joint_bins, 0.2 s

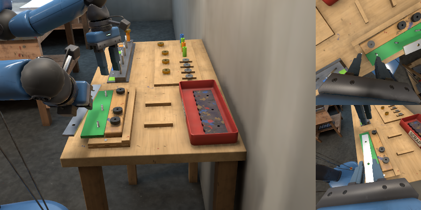R joints -8 18 77 50 -98 89, 500 16 114, -19 74 -65, 97 26 0, 25. L joints 10 0 112 7 -104 152, 455 258 104, 15 -9 -98, -35 -94 3, 40. Torso joints 797. Base. Camera 928 -584 492, -31 82 -48, 94 33 -4

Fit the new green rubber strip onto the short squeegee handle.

115 133 113 128 134 119 0 127 132 125 110 122 142 109 128 128 128 128
